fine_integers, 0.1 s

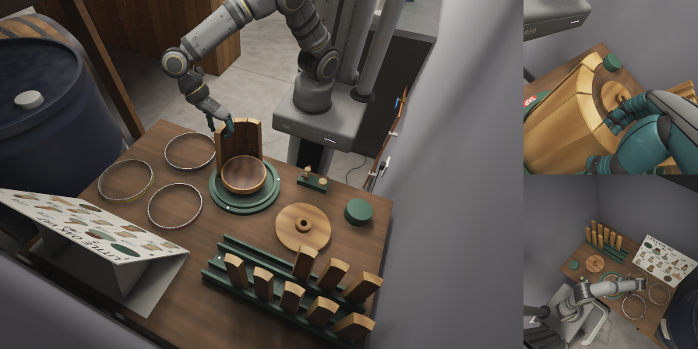R 389 -174 999, 0 -6 -100, 1 100 -6, 32, tips 13 17 104, 20 62 105, 6 62 105. Base. Camera 892 181 1557, -57 -25 -78, -42 91 2
38943,-17372,99902,198,31399,-923,3239,1280,1677,10443,1997,6181,10548,598,6172,10550,0,0,0

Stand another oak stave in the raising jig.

38921,-17365,101175,198,31398,-923,3258,1292,1687,10446,1991,6197,10547,552,6171,10548,-1,-1,-1
